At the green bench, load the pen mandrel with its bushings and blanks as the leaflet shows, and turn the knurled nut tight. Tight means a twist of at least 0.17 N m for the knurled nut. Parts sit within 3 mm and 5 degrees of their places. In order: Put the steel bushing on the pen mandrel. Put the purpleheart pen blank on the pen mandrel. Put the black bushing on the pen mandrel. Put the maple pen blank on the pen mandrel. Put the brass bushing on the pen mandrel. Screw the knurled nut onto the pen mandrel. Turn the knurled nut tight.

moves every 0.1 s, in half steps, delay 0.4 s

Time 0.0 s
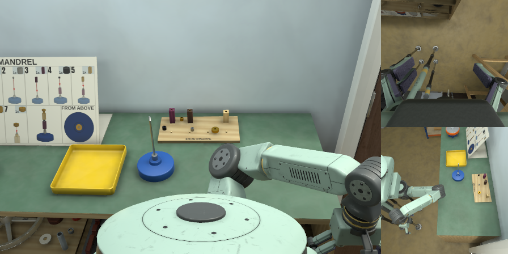C537 R576686369500600500600500498120e521668426

hold
R500496500
R500482500e500482500
R500466500e500466500
R500452500e500454500
R500448500e501452499
R500446500e500450497
R500460500e500458500
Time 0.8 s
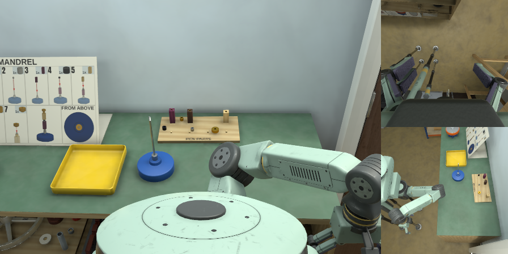C537 R576683369500600500600500498120e521666426

R500458500e500458500
R500460500e500458500
R500460500e500458500
R500472500e499466504
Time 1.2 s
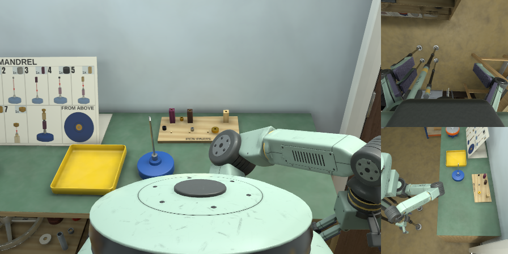C537 R576672369500600500600500498120e521656426

hold
hold
hold
hold
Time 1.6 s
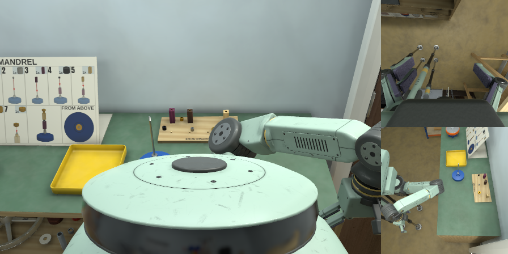C537 R576664369500600500600500498120e521647426

hold
hold
B504506502
B511515505
B519525508
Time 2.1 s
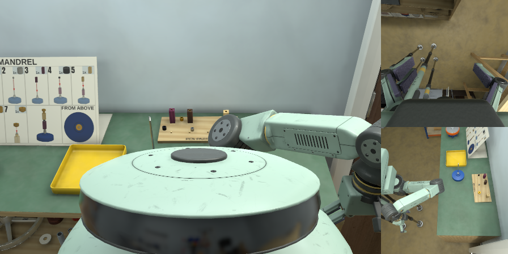C537 R576663369500600500600500498120e521645426

B523531510
B524533510
B521528509
B515520507
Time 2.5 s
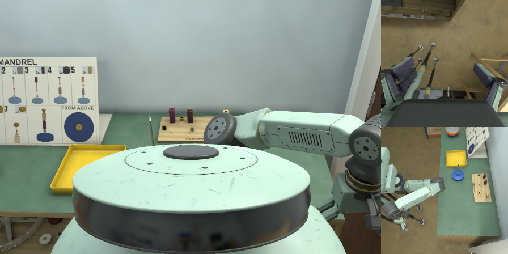C537 R571663372500600500600500499120e517645428

B508511504
hold
hold
B500500500
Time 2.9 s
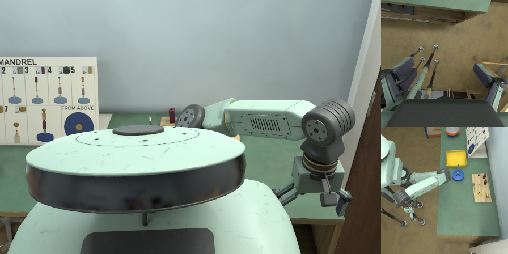C537 R555663384500600500600500502120e500645439

B502502501
B503504501
B504505501
B504506501
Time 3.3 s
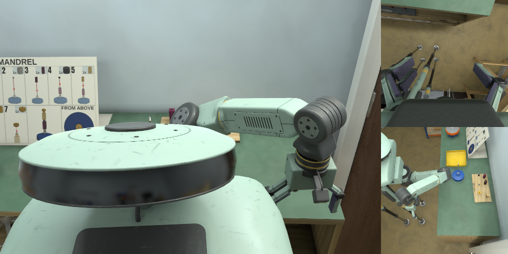C537 R554663386500600500600500502120e496645441

B504506502
B505506502
B506507503
B506508503
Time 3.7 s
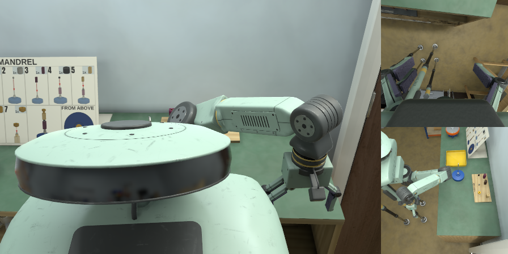C537 R552663387500600500600500503120e495645442

B506508503
B506508502
B506508502
B506509503
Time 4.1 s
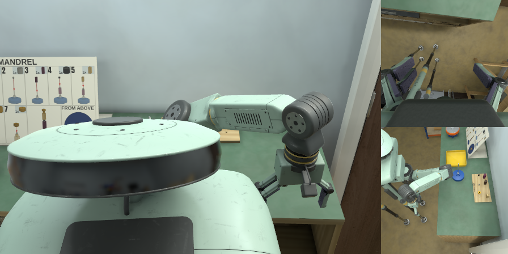C537 R549663390500600500600500503120e491645444

B506509503
B506509503
B507508503
B507508503
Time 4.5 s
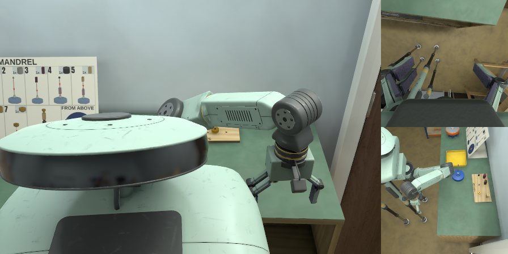C537 R544663393500600500600500504120e487645446

B507509503
B506508502
B505508502
B505507502
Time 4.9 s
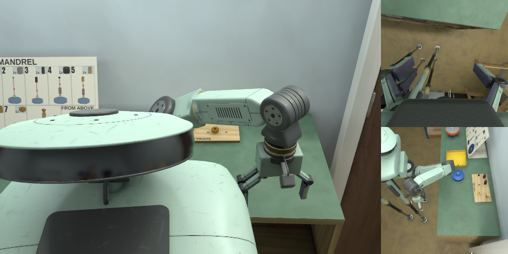C537 R539663396500600500600500505120e480645450

B505507502
B505506502
B504505502
B503505502
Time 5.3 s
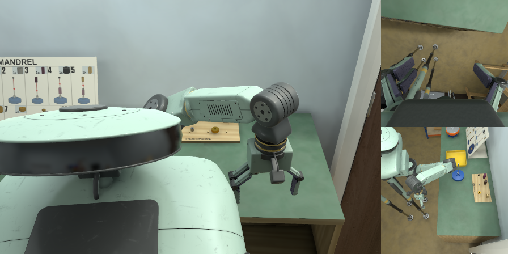C537 R536663399500600500600500506120e477645452

B503504501
B503503501
B502502501
hold
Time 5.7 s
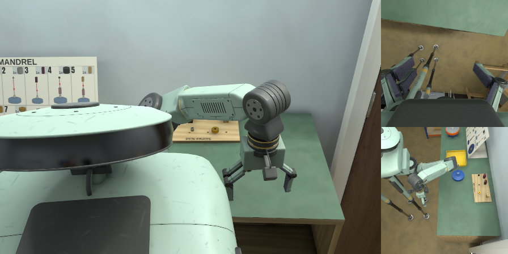C537 R532663401500600500600500506120e473645453

B500501500
hold
hold
B501501500
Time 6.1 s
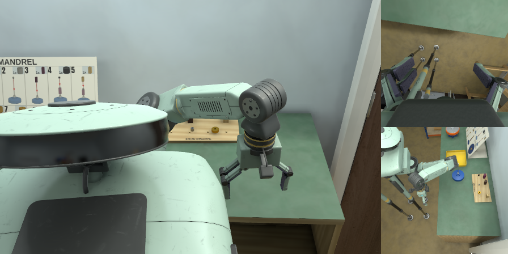C537 R531663402500600500600500507120e471645454

hold
B501501501
B501502501
B502502501
B502502501
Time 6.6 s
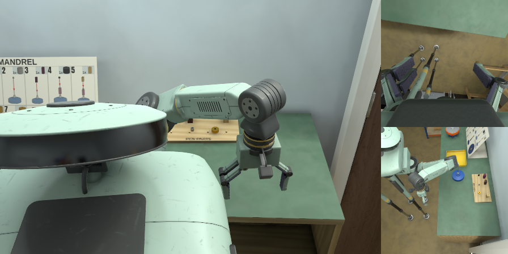C537 R531663402500600500600500507120e471645455

B502502501
B502503501
B502503501
B502503501
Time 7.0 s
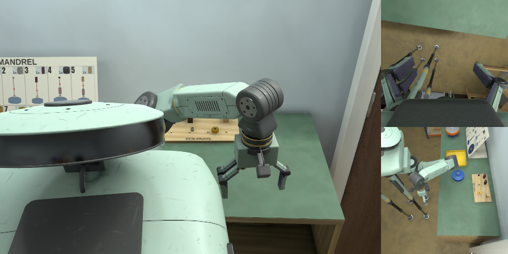C537 R529663403500600500600500507120e470645455

B502503501
B503504501
B503504501
B503504501
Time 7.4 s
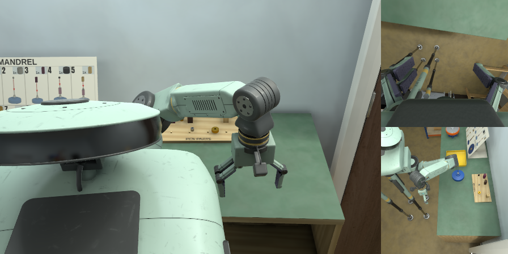C537 R528663404500600500600500507120e468645456

B503504501
B503504501
B503504501
B500500500
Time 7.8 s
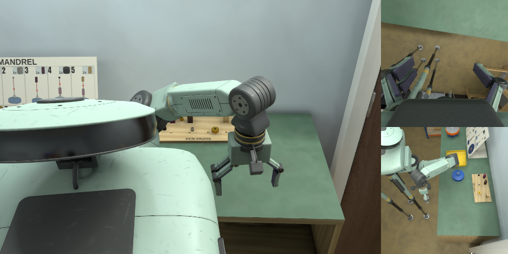C537 R526663405500600500600500507120e466645457

B495493498
B491489497
hold
hold
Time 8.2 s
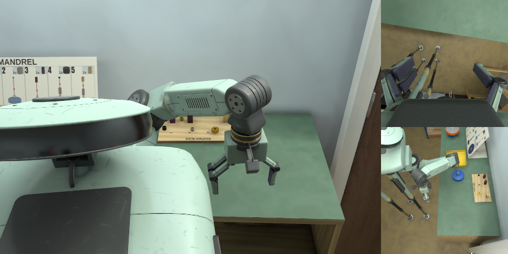C537 R524663406500600500600500508120e464645458

hold
hold
hold
hold
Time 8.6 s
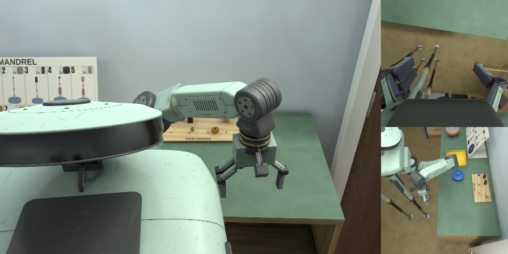C537 R529663403500600500600500507120e468645456

hold
hold
hold
hold
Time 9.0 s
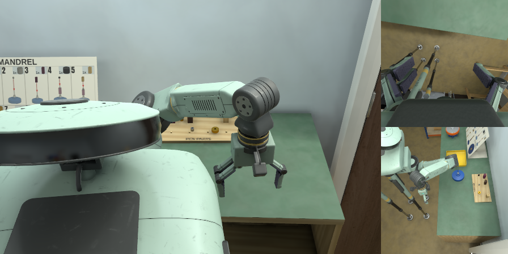C537 R528663404500600500600500507120e468645456

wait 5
Re487486496
Re469466490
Re457452484
Re456448480
Re468462484
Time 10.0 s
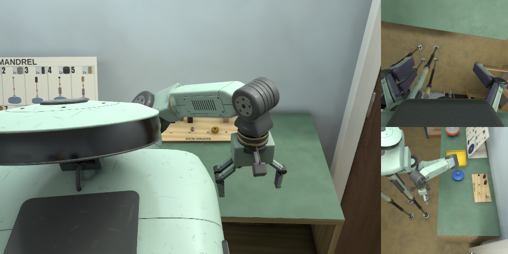C537 R528663404500600500600500507120e468645456

hold
hold
hold
B502502500
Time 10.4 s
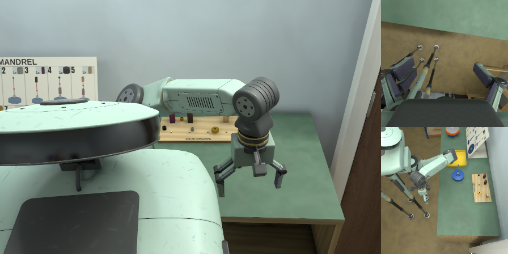C537 R528663404500600500600500507120e460636453

B507508500
B514517500
B522525500
B527532500
